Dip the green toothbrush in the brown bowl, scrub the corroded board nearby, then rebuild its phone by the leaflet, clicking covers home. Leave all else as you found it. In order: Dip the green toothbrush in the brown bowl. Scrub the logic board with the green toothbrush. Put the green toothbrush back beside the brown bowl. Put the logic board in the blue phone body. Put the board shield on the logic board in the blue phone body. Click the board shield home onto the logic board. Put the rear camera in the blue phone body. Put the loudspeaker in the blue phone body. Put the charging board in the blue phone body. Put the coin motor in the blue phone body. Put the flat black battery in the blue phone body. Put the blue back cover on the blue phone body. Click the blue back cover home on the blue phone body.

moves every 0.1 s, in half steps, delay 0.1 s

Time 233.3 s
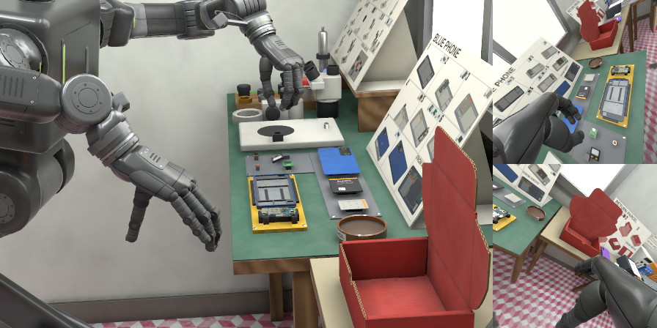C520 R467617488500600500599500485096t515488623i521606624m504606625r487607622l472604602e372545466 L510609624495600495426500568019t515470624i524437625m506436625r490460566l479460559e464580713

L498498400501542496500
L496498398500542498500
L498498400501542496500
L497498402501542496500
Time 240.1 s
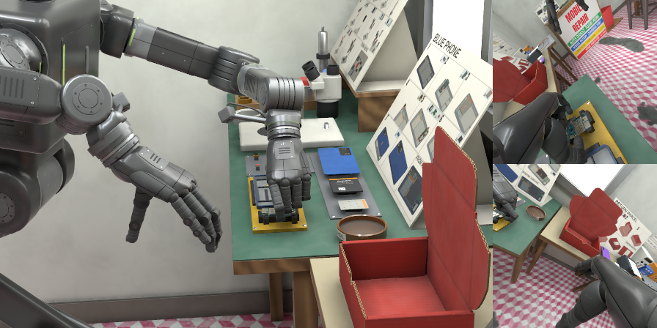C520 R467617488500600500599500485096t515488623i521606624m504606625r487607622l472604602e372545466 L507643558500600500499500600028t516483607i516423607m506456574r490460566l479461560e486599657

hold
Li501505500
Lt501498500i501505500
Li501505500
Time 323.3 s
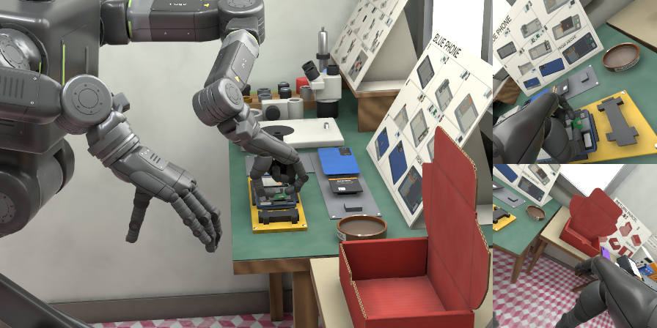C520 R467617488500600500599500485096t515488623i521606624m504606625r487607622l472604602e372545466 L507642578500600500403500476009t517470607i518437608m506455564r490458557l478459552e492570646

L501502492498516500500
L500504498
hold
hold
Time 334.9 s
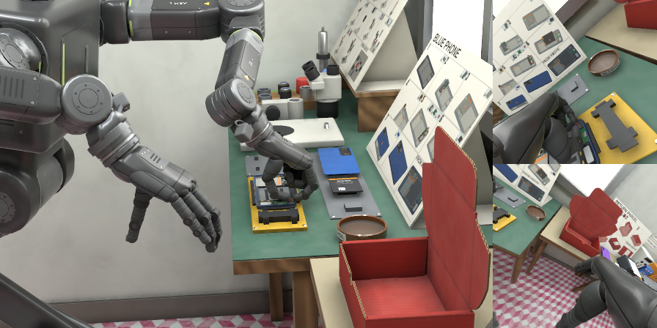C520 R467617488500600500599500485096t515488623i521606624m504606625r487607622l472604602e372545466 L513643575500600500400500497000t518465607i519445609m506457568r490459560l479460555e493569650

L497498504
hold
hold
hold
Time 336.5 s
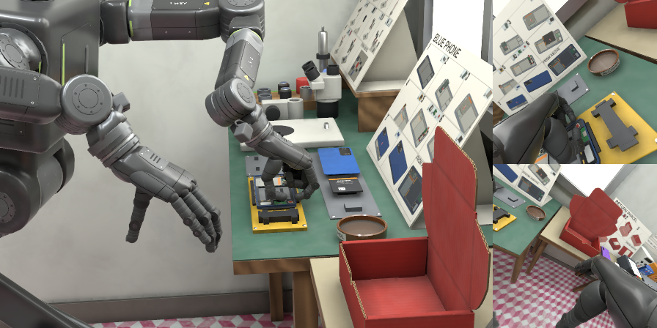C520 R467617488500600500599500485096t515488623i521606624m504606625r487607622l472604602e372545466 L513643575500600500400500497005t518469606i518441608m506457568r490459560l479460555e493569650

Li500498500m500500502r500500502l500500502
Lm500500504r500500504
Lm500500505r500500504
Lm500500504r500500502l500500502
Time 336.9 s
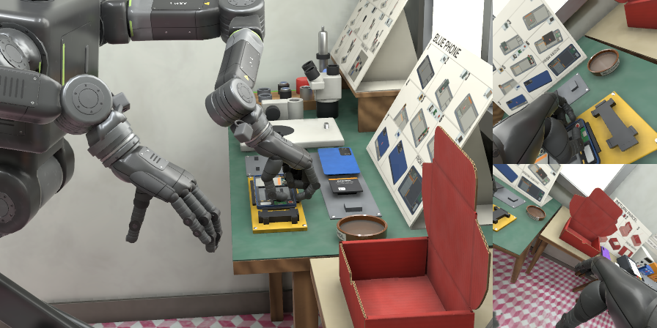C520 R467617488500600500599500485096t515488623i521606624m504606625r487607622l472604602e372545466 L513643575500600500400500497005t518468606i518439608m506457570r490459562l479460556e493569650

L500496502t500502500i500498499r500500502
L499488504t499508501i499492499l500500502
L501478504t498512500i498487499
L514458512t498514503i497484503
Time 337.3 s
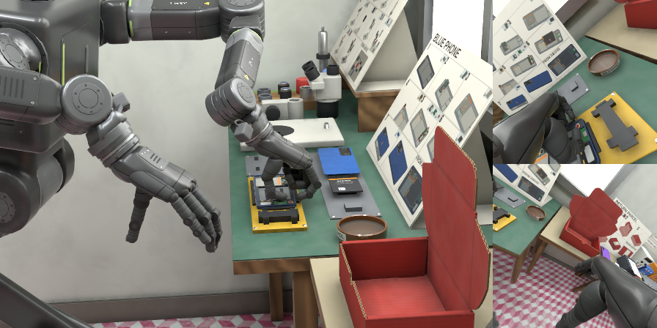C520 R467617488500600500599500485096t515488623i521606624m504606625r487607622l472604602e372545466 L513643576500600500400500497010t518471607i518436608m506457574r490459565l478460558e493569650

L533446522t497516510i498483512l501501501
L560452540500500498500t498512511m500500501e499466542
L581472553t498507507e498478548
L593490562500500498500e496490550
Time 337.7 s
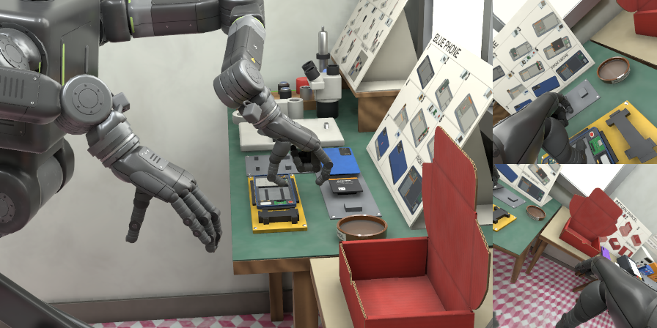C520 R467617488500600500599500485096t515488623i521606624m504606625r487607622l472604602e372545466 L519635579500600500400500497039t514489616i515415618m506457574r490459566l479461559e493564655

L592498559498500498500t501501501e495498544
L575502551e497502532
L553502537500500498500
L529498521
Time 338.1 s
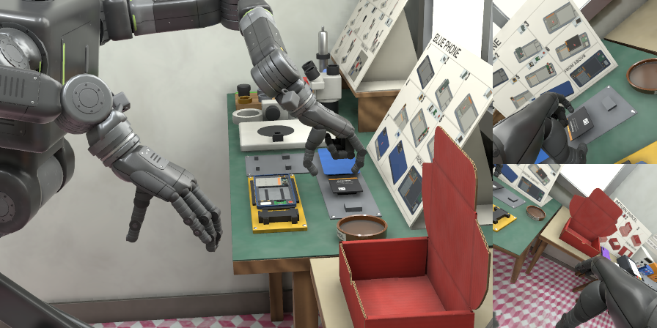C520 R467617488500600500599500485096t515488623i521606624m504606625r487607622l472604602e372545466 L536634590501600500400501497042t515492619i515414620m506457575r490460566l479461560e492563664

hold
L499498504498500498500
hold
hold
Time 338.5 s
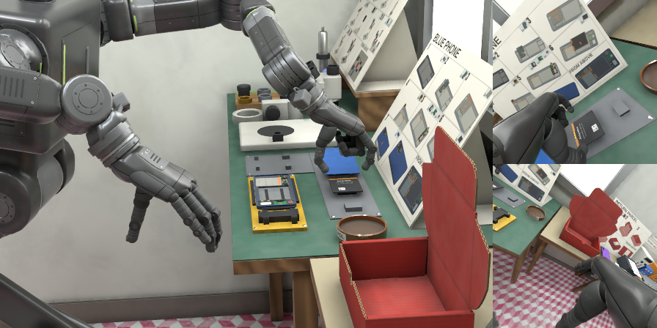C520 R467617488500600500599500485096t515488623i521606624m504606625r487607622l472604602e372545466 L540634592502600500400502497042t515492619i515414620m506457575r490460566l479461560e492563665

hold
Lt500501500i500499500
Lt501505503i502494504m499499512
Lt501511505i505487506m498490532
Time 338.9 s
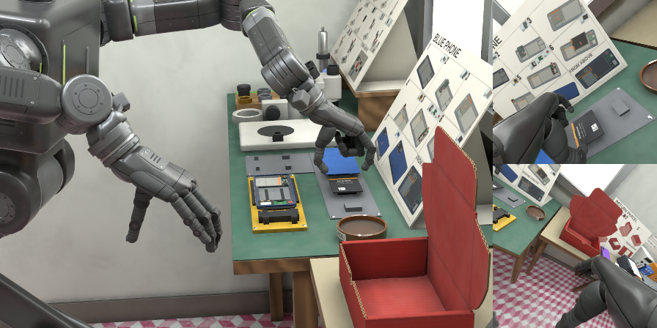C520 R467617488500600500599500485096t515488623i521606624m504606625r487607622l472604602e372545466 L540634593502600500400502497042t515492619i515414620m506457575r490460566l479461560e492563665

Lt500516505i505484504m499462547
Lt500514502i506491502m501440537
Lt501509499i505494499m502454517
Lt500503499m502471502
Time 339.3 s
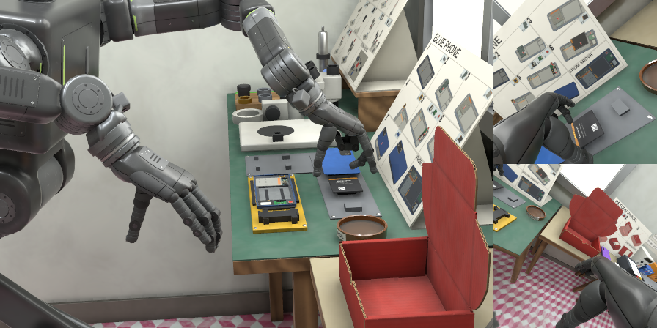C520 R467617488500600500599500485096t515488623i521606624m504606625r487607622l472604602e372545466 L540634593502600500400502497084t515509624i521397625m505423623r490460566l479461560e492564665

hold
hold
hold
hold
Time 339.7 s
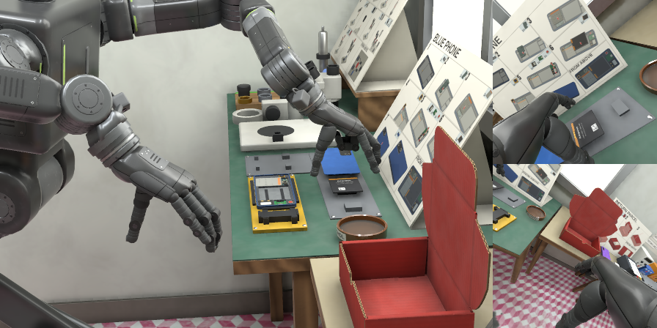C520 R467617488500600500599500485096t515488623i521606624m504606625r487607622l472604602e372545466 L540634593502600500400502497096t516512623i524394624m507394625r490460566l479461560e492563665

L500502502t500490501i500505501m500505500
L500504502t500484501i500511501m500511500
L498504502t500485501i500513501m500512500
Lt499494500i500512500m500512500
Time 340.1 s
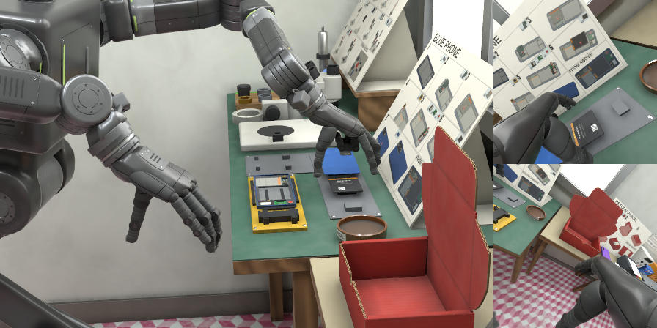C520 R467617488500600500599500485096t515488623i521606624m504606625r487607622l472604602e372545466 L540635593502600500400502497088t516503624i524400625m507399625r490460566l479461560e492564665

Lt499498500i500501500m500505500
L500498502t500485500i499504501m500505500r500500499l500500499
Lt500496500i500502500m500502500r500500501l500499500
Lm500504500l500500501
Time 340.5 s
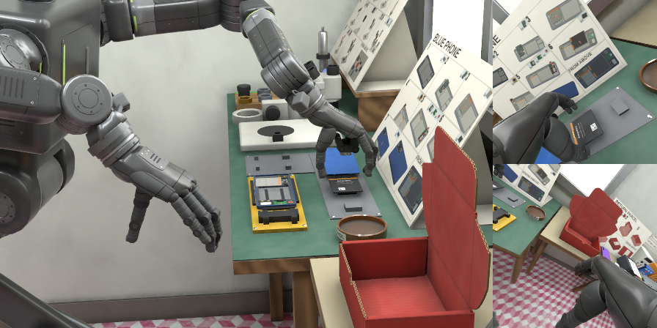C520 R467617488500600500599500485096t515488623i521606624m504606625r487607622l472604602e372545466 L540635593502600500400502497069t515493624i524408626m507410625r490460566l479461559e492564665

Lt500505500r500500501l500500501
L498502500i500502500
L499512496
L499522494
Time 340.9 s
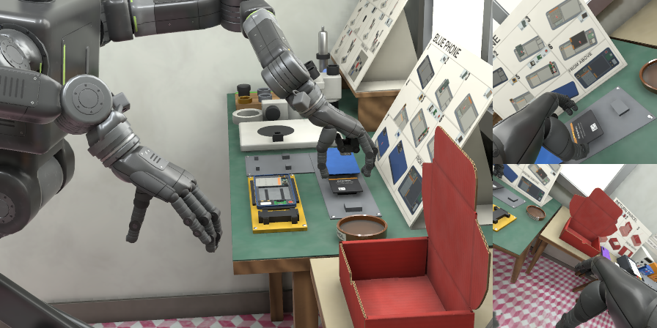C520 R467617488500600500599500485096t515488623i521606624m504606625r487607622l472604602e372545466 L540635592502600500400502497064t515492624i524412626m506413625r490460567l478461560e492564665

L501524496
L500522500
L500514502500500500500
L498508502
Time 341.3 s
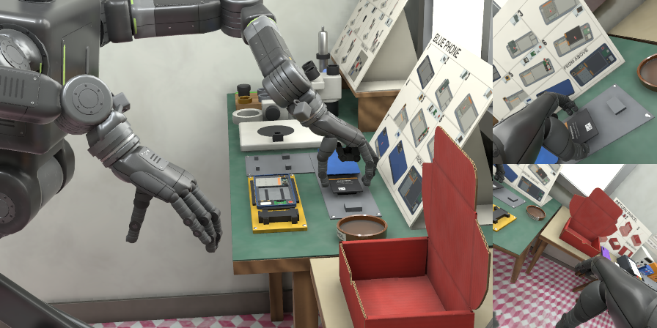C520 R467617488500600500599500485096t515488623i521606624m504606625r487607622l472604602e372545466 L540640591502600500400502497064t515492625i524414626m506414625r490460567l478461560e492567663

hold
hold
hold
Lt500498500i500501500m500503500
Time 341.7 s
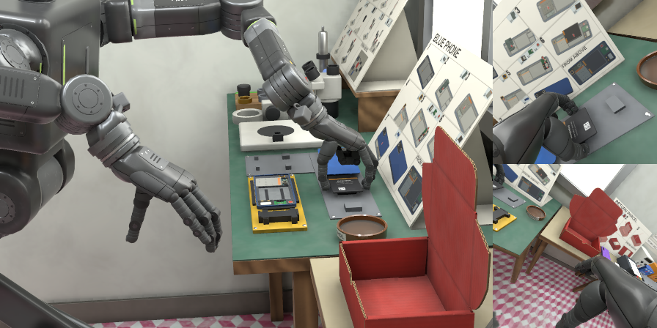C520 R467617488500600500599500485096t515488623i521606624m504606625r487607622l472604602e372545466 L540641591502600500400502497064t515492625i524414626m506414625r490460567l478461560e492568663

Lt500496500i500504500m500505500
Lt500496500m500505500
Lt500496500i500504500m500505500
Lt500496500i500504500m500505500
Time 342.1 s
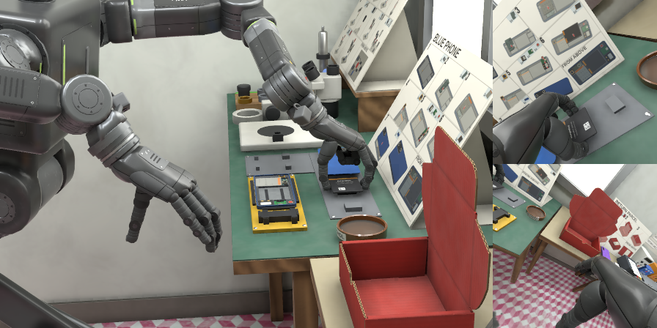C520 R467617488500600500599500485096t515488623i521606624m504606625r487607622l472604602e372545466 L540641591502600500400502497058t515490625i524417626m506418626r490460567l478461560e492568663

Lt500501500i500504500m500500499
Li500501500m500499500
Lt500495499i500501499m500503499r500500499l500500499
Lt501489499i500503499m500506499r500500497l501500497
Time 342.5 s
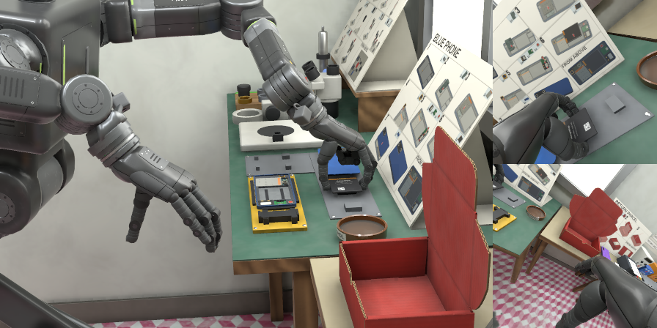C520 R467617488500600500599500485096t515488623i521606624m504606625r487607622l472604602e372545466 L540641591502600500400502497057t515491625i524419626m506419625r490460567l478461560e492568663

hold
Li499505500m500506499r500500497l501499497
Lt500491500r500500497l501500497
Lr500500497l501500498
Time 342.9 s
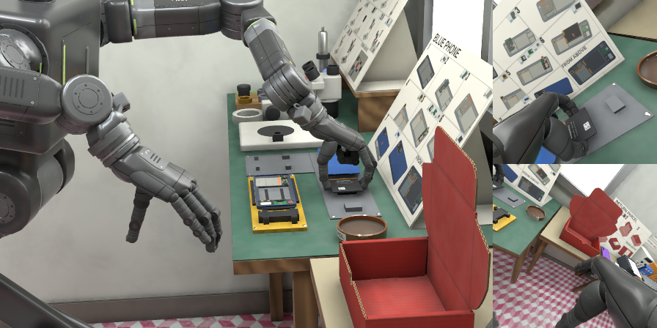C520 R467617488500600500599500485096t515488623i521606624m504606625r487607622l472604602e372545466 L540641591502600500400502497054t515489624i524419625m507420625r490460564l479461557e492568663

Li500504500r500500497l500500498
hold
Lt500490499r500499497l500500498
L500492502
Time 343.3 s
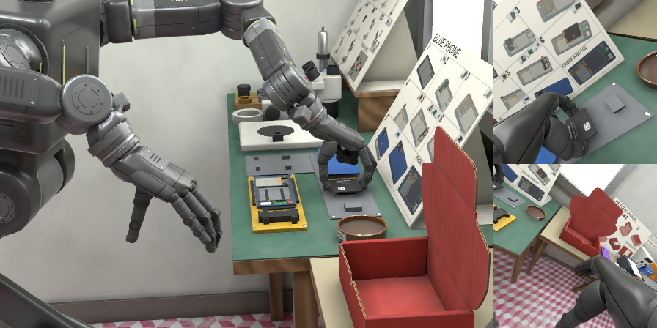C520 R467617488500600500599500485096t515488623i521606624m504606625r487607622l472604602e372545466 L540641591502600500400502497054t515489625i524420625m507420625r490460560l479460554e492568663

L500484502r500499497l500499498
L486470500
L462456496
L432454493r499499499l500499499e497468506
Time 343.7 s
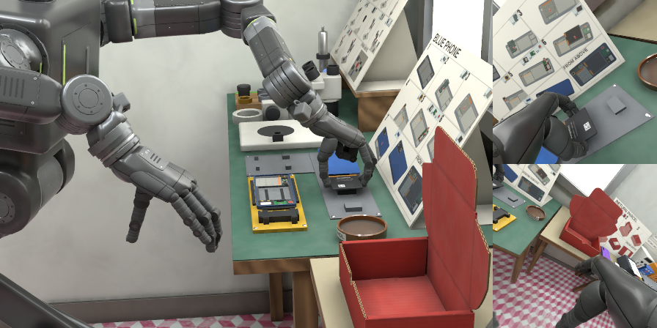C520 R467617488500600500599500485096t515488623i521606624m504606625r487607622l472604602e372545466 L539639591502600500400502497054t515489624i524420626m507420625r490459557l478460552e492567664

L405468489e498472502
L388488488e499484492
L381502487e503498484
L393510487e504506476
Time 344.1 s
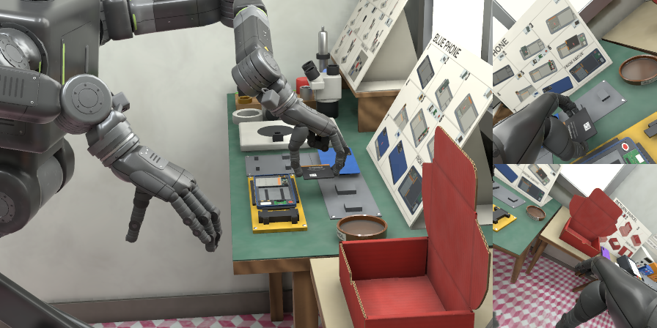C520 R467617488500600500599500485096t515488623i521606624m504606625r487607622l472604602e372545466 L523633589503600500400503497054t515489624i524420626m507420625r490458556l478459551e492562665

L412524490
L442528493
L472522500
L492510501
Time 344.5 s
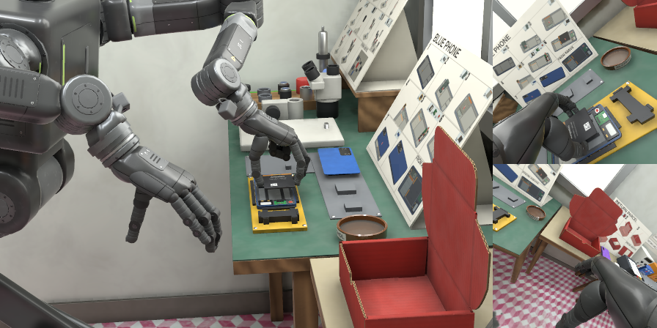C520 R467617488500600500599500485096t515488623i521606624m504606625r487607622l472604602e372545466 L506637587503600500400503497054t515489624i524420626m507420625r490458556l478459551e492565661

hold
hold
hold
hold
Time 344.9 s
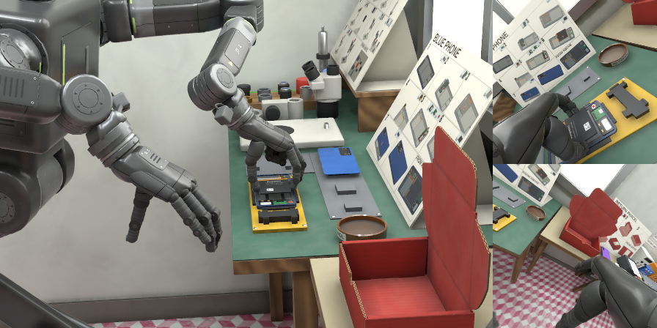C520 R467617488500600500599500485096t515488623i521606624m504606625r487607622l472604602e372545466 L506638587502600500400502497054t515489624i524420626m507420625r490458556l478459551e492566660

hold
hold
hold
L498502502
